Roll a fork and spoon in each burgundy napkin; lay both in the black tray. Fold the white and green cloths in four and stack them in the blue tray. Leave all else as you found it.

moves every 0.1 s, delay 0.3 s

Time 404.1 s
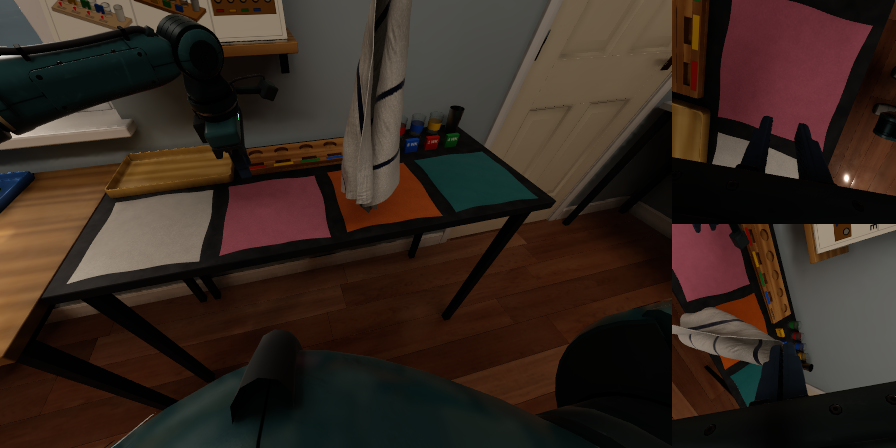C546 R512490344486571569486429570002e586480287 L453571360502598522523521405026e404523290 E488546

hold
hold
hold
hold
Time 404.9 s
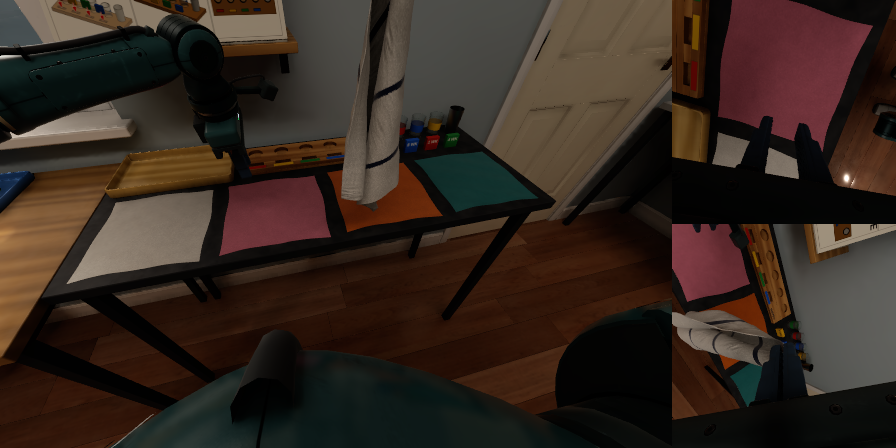C546 R512490344486571569486430570002e586480287 L453571360502598522523521405026e404523290 E488546

hold
hold
hold
hold
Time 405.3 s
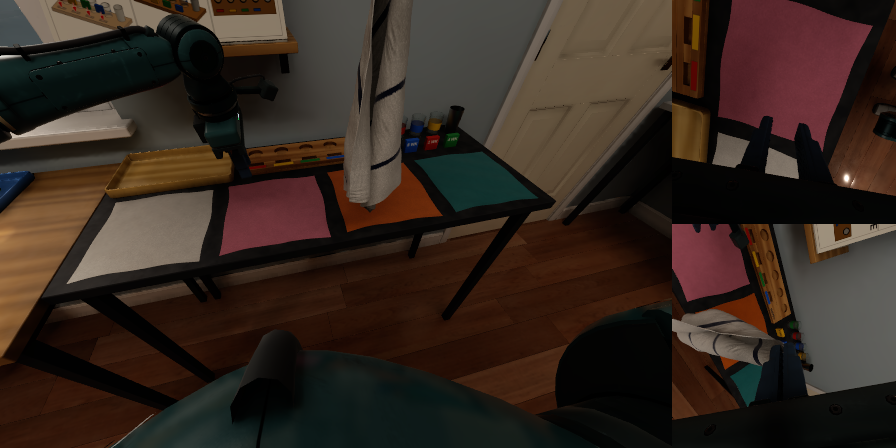C546 R512490344486571569486430570002e586480287 L453571360502598522523521405026e404523290 E488546

hold
hold
hold
hold
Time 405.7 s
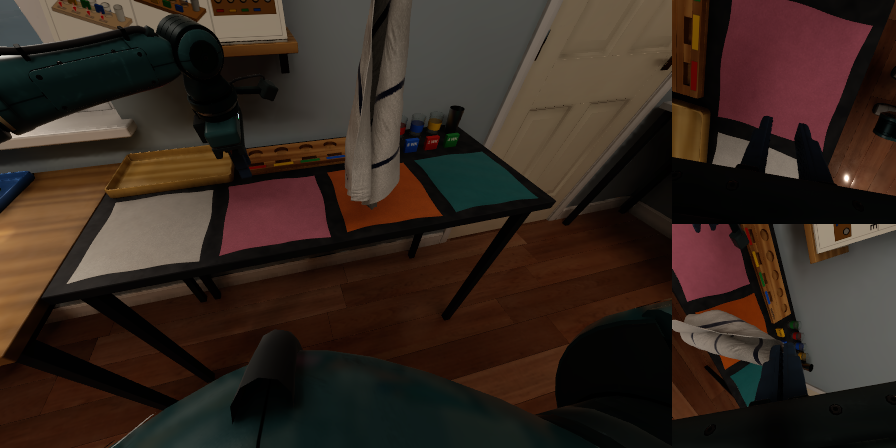C546 R512490344486571569486429570002e586480287 L453571360502598522523521405026e404523290 E488546

hold
hold
hold
hold
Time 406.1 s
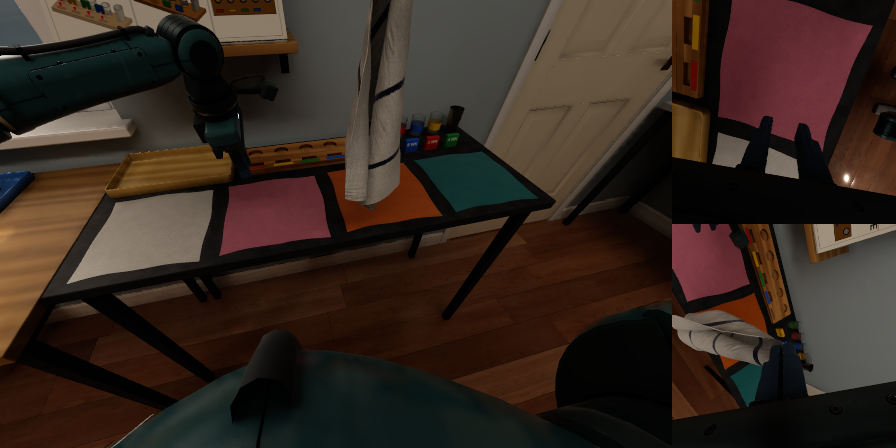C546 R512490344486571569486429570002e586480287 L453571360502598522523521405026e404523290 E488546

hold
hold
hold
hold
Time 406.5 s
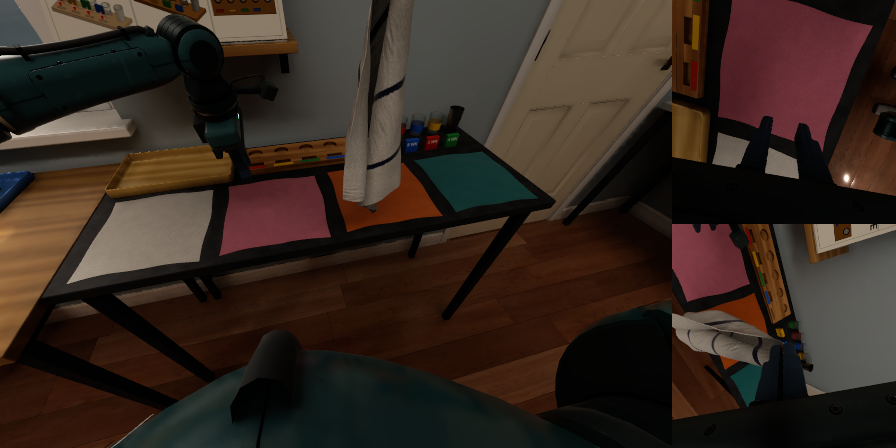C546 R512490344486571569486429570002e586480287 L453571360502598522523521405026e404523290 E488546

hold
hold
hold
hold
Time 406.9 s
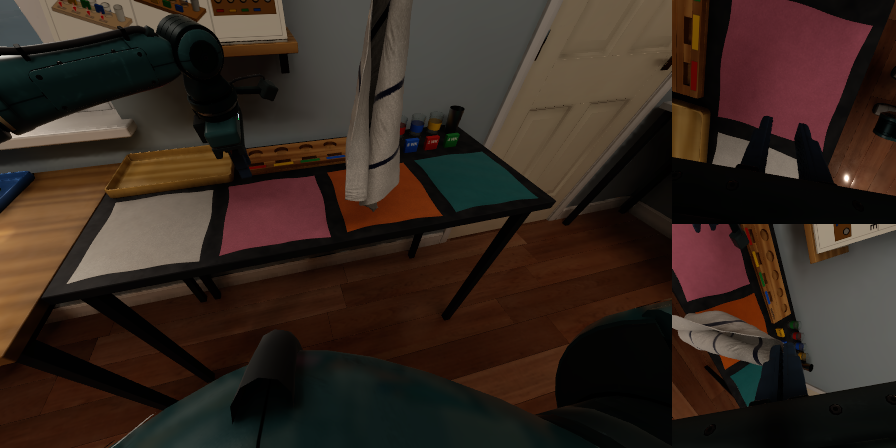C546 R512490344486571569486429570002e586480287 L453571360502598522523521405026e404523290 E488546

hold
hold
hold
E506498
